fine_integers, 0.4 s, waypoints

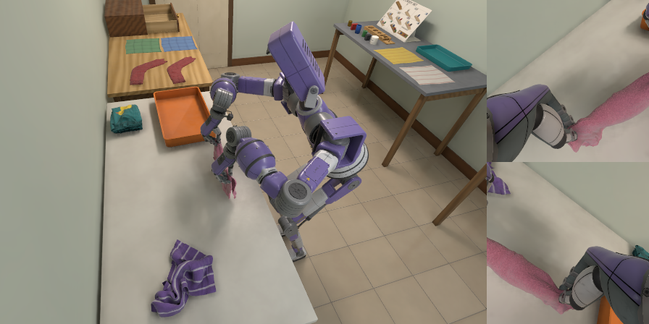R 466 -104 161, -32 -1 -95, 95 1 -32, 0, tips 15 35 125, 21 50 125, 4 49 125, -13 47 122. L 465 106 160, -33 0 -95, -95 -1 33, 0, tips 16 -35 124, 22 -49 125, 8 -50 126, -12 -47 122. Base. Camera 661 859 1034, -23 -66 -71, -96 28 5
46615,-10396,16076,-20419,-20548,3409,0,1506,3479,12476,2128,4955,12542,384,4901,12499,-1286,4736,12207,46483,10635,16038,20545,-20318,-3451,0,1612,-3499,12450,2236,-4936,12540,832,-5014,12598,-1233,-4680,12203,0,0,0

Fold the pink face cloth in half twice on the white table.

46135,-10258,14076,-19936,-20092,4037,0,1947,6948,10784,1872,2842,11533,462,3978,11986,-1285,4773,12206,46003,10774,14038,20026,-19931,-4010,0,1940,-7013,10805,1879,-2862,11472,458,-3846,11939,-1232,-4769,12203,-59,0,0
